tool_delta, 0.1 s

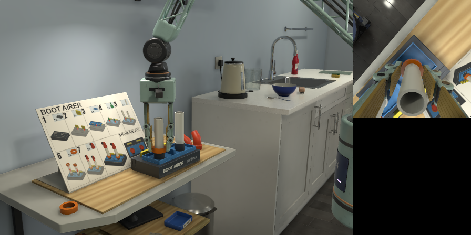R -65 405 1244, 0 100 0, -100 0 6, 50. Base. Camera 518, 0 24 97, 100 0 0

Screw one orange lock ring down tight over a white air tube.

R500500502500500540490 B500500500
